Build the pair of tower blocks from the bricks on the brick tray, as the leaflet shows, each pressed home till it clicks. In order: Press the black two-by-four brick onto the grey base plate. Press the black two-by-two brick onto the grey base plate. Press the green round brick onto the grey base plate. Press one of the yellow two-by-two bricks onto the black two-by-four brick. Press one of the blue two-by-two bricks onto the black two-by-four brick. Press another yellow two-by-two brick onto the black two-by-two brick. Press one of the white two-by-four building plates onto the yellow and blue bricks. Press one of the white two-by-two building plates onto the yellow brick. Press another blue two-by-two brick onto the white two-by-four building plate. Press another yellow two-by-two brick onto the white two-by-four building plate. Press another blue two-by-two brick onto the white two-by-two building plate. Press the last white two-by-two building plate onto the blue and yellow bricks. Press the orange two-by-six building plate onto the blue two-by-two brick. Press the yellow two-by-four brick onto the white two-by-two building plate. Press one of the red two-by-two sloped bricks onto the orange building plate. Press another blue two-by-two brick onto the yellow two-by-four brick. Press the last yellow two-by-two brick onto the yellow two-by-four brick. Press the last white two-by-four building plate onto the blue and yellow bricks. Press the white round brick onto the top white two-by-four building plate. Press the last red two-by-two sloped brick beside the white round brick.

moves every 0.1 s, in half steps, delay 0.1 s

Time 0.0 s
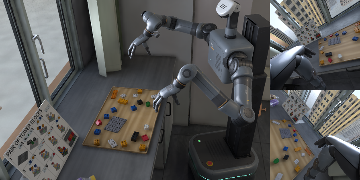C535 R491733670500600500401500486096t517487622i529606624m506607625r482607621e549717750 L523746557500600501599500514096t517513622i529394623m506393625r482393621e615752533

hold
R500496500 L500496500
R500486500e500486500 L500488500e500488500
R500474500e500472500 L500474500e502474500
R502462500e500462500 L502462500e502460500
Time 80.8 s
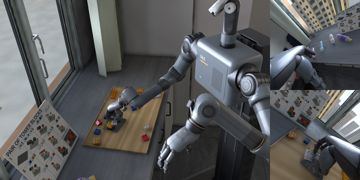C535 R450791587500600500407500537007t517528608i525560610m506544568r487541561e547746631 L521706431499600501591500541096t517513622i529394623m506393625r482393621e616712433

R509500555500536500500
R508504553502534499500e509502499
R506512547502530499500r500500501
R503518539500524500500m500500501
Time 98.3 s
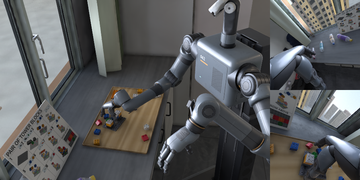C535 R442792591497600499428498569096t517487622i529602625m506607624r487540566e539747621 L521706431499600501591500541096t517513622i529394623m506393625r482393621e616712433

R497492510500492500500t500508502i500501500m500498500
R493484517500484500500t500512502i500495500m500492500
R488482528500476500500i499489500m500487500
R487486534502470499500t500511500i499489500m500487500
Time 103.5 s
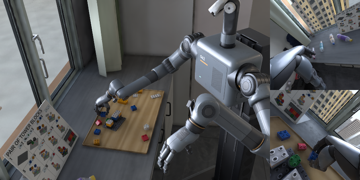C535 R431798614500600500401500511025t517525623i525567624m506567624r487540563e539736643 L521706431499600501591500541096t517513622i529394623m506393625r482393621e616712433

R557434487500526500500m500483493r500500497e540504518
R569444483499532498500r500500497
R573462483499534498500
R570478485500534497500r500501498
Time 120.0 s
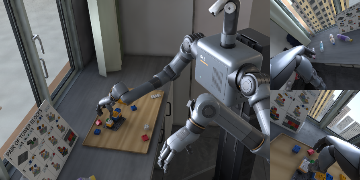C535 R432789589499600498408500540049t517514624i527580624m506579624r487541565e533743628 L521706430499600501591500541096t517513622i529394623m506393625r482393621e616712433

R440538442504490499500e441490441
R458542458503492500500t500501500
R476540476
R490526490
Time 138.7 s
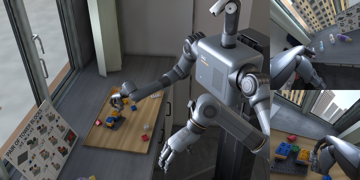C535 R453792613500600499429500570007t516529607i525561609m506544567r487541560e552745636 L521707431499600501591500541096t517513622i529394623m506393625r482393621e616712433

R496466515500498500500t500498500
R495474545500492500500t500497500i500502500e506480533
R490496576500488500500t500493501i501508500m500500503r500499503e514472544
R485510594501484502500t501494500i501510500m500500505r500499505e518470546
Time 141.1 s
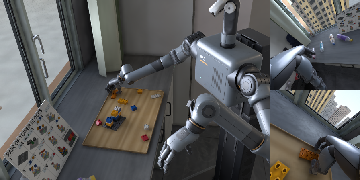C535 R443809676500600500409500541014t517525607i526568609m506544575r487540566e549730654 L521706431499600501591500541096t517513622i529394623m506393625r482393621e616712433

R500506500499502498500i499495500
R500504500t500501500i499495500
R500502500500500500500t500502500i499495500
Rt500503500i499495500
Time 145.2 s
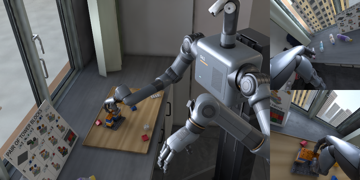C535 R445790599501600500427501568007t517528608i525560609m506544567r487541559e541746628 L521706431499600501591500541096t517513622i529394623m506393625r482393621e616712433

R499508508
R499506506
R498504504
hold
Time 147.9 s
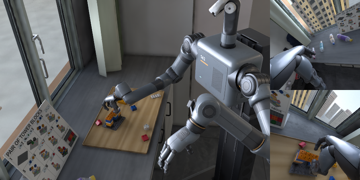C535 R445787599501600500427501568019t517522607i526571609m506544572r487540564e541746628 L521706431499600501591500541096t517513622i529394623m506393625r482393621e616712433

Rm500500502r500500502
Rt500499501i500502502m500500502
Rt500494508i501508510m500501512
Rt500483515i502521516m500510532
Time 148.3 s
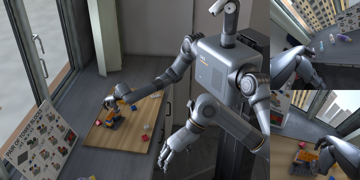C535 R445786599501600500427501568022t517520610i526575613m506543578r487540566e541746628 L521706431499600501591500541096t517513622i529394623m506393625r482393621e616712433

Rt500473514i502527512m500538546
Rt500474506i502521504m500560535
Rm500544517
Rt500492498i501505498m500526501
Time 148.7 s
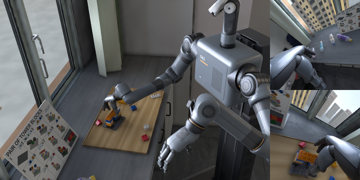C535 R445786599501600500427501568092t517491623i529603625m506596626r487540566e541746628 L521706431499600501591500541096t517513622i529394623m506393625r482393621e616712433

Rm500511499
hold
hold
R502490510500508500500t500505502i500497500m500493500e497496507
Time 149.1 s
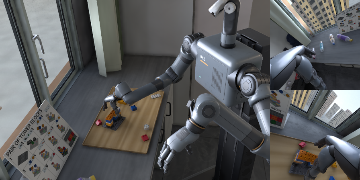C535 R445787599501600500427501568096t516487622i529602625m506607625r487540566e541746628 L521706431499600501591500541096t517513622i529394623m506393625r482393621e616712433

R506480523500516500500t500511502i499491500m500488500
R510480535500524500500t500512502i499491500m500488500
R511488544500530500500t500511501i499494499m500488500
R512494548500534500500i499493499m500488500
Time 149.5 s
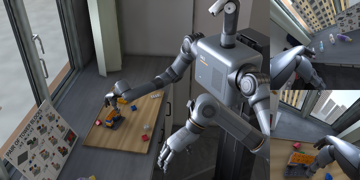C535 R447783606500600499439501579075t517500625i528591625m506592625r487540566e541746629 L521706431499600501591500541096t517513622i529394623m506393625r482393621e616712433

R513496550500536500500i499491500m500488500
R514500551500536500500t500504498i499490499m500495500
R514504551502536499500t500507499i500497500m500495500
R512506552502536499500t500509500i500496500
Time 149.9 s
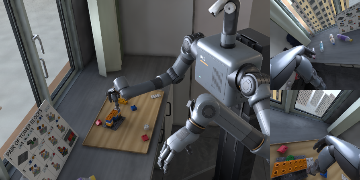C535 R450783617500600500462500593058t517507624i527581625m506582625r487540566e542747627 L521706431499600501591500541096t517513622i529394623m506393625r482393621e616712433

R512506552500536500500t500502500i500497500
R512508552500536500500t501512499i499491499m500492498r500500498
R513508550500536500500t500503500i500499500m500499500r500500501
R513510550502536499500t500504500i500499500m500499500r500500501e494498499
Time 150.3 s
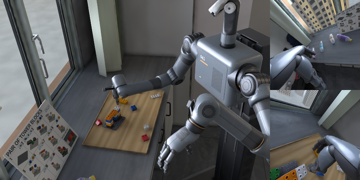C535 R453784628500600499488501599043t517516623i526576624m506575624r487540565e542747625 L521706431499600501591500541096t517513622i529394623m506393625r482393621e616712433

R514514551502536499500t500498500i500504500m500504501
R512516552500536500500t500499500
R512518552500536500500i500502500
R511522551500536500500
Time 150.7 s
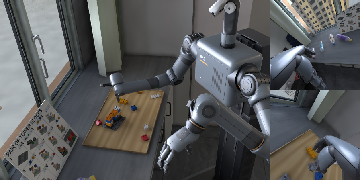C535 R455788639500600500515500599048t517515624i526579625m506579625r487540567e541747625 L521706431499600501591500541096t517513622i529394623m506393625r482393621e616712433

R513526550500536500500
R512530545502532499500
R510532539502526499500
R506536530500520500500
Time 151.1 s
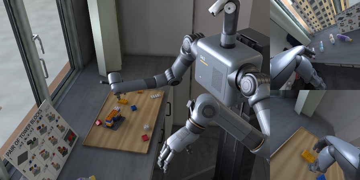C535 R458794649500600500538500592048t517514624i527579625m506579625r487540567e538747623 L521706431499600501591500541096t517513622i529394623m506393625r482393621e616712433

R504536519500514500500
R504524509
hold
hold
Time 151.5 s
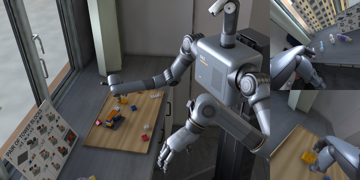C535 R459799651500600500544500590048t517514624i526579625m506579625r487540567e537747622 L521706431499600501591500541096t517513622i529394623m506393625r482393621e616712433

hold
R500512500500502500500t500503500i500497500m500497500
R501524502t500505500i500495500m500495500
R501528502t500505500m500495500
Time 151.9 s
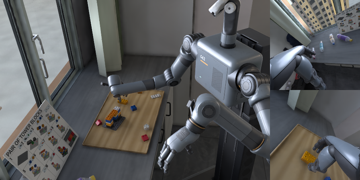C535 R459801652500600500545500589043t517517624i526577625m506577625r487540567e537747622 L521706431499600501591500541096t517513622i529394623m506393625r482393621e616712433

R500524500t500505500i500495500m500495500
R500518500t500504500i500495500m500495500
R500512500t500504500i500495500m500495500
Rt500504500i500495500m500495500
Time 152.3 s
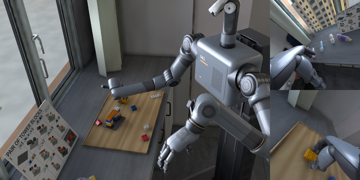C535 R459806652500600500545500589032t517522624i526571625m506570625r487540567e536747621 L521706431499600501591500541096t517513622i529394623m506393625r482393621e616712433

Rt500504500i500495500m500495500
Rt499500500i500495500m500499500
R500496500t501513497i500495499m500495498r500500499
R500478497500496500500t502526492i499490497m500489495r500500497
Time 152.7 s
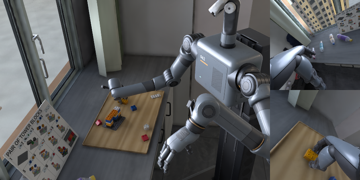C535 R459805652500600500545500589028t517523624i525567625m506568625r487540567e536747621 L521706431499600501591500541096t517513622i529394623m506393625r482393621e616712433

R499458491500490500500t504536486i499485494m500484493e513500515
R498452480500480500500t504534487i499484494r500500497
R495456469500468500500t504534487i499482494m500482493r500500497
R495462465500464500500r500500497
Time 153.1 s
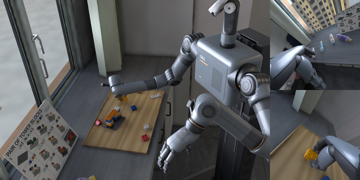C535 R458796648500600500531500595025t517526623i525567624m506567624r487540563e540747624 L521706431499600501591500541096t517513622i529394623m506393625r482393621e616712433

R493466463500462500500r500500497
R492468461500462500500
R495472462500462500500r500501497
R495474462500462500500
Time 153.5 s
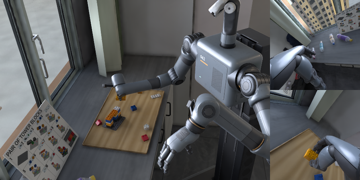C535 R457790639500600500504500600025t517525623i525567624m506567625r487540559e545748627 L521706431499600501591500541096t517513622i529394623m506393625r482393621e616712433

R495474462500460500500e516494523
R495476462500462500500r500501499
R493476463500462500500
R492478461500462500500
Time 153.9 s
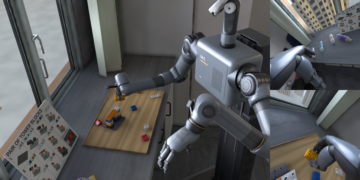C535 R456784631500600500475500597025t517525623i525567624m506567625r487542557e548746631 L521706431499600501591500541096t517513622i529394623m506393625r482393621e616712433

R492480461500460500500
R495482462500460500500
R495482462498462501500
R493482463498462501500e506490523
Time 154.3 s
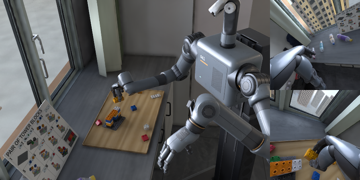C535 R454780623500600500448500585025t517525623i525567624m506567625r487542557e550745635 L521706431499600501591500541096t517513622i529394623m506393625r482393621e616712433

R495486462500462500500e503488525
R495488462500462500500
R492490461500462500500
R493494463500462500500
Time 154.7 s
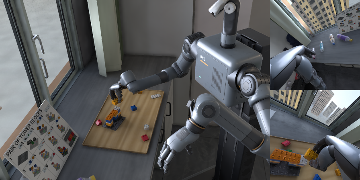C535 R453778615500600501426500567025t517525623i525567624m506567625r487542557e550743639 L521706431499600501591500541096t517513622i529394623m506393625r482393621e616712433

R493500463498464501500
R495512469498468501500
R495522476498474501500
R493528490500484500500
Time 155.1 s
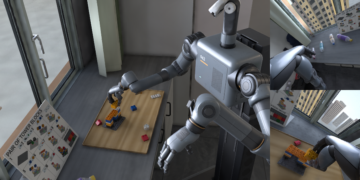C535 R452780608500600500412500547025t517525623i525567624m506567625r487542557e551741641 L521706431499600501591500541096t517513622i529394623m506393625r482393621e616712433

R492528503
R495518506
hold
hold
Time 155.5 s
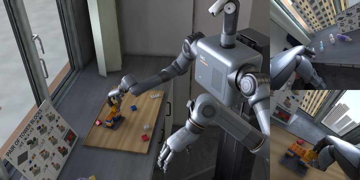C535 R450784608500600500411500545025t517525623i525567624m506567625r487542557e551741641 L521706431499600501591500541096t517513622i529394623m506393625r482393621e616712433

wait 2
R500502500t505534487r500501499
R497506500501498502500
R497508502
R496508505
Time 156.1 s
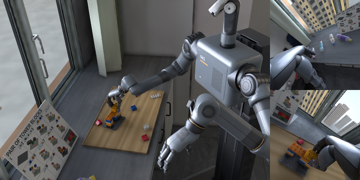C535 R450785608500600501410499544025t517525623i525567624m506567625r486543556e551741641 L521706431499600501591500541096t517513622i529394623m506393625r482393621e616712433

R497508507
R496506505
R498504504
Re499494506
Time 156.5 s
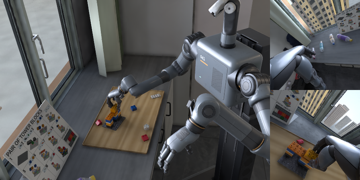C535 R449786609500600501410499544025t517525623i525567624m506567625r486543556e551741641 L521706431499600501591500541096t517513622i529394623m506393625r482393621e616712433

hold
hold
hold
hold
R500502497
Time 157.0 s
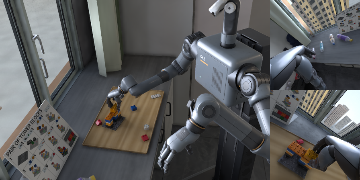C535 R449786610499600501410499544025t517525623i525567624m506567625r486543556e551741642 L521706431499600501591500541096t517513622i529394623m506393625r482393621e616712433

R502504496
R505512497
R506520498
R507532500499500498500
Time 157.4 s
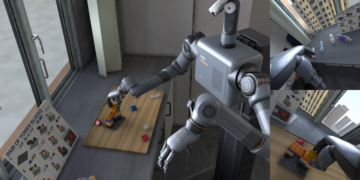C535 R450787609498600501410498544025t517526623i525567624m506567624r486543556e551741642 L521706431499600501591500541096t517513622i529394623m506393625r482393621e616712433

R507540500
R506538501
hold
hold
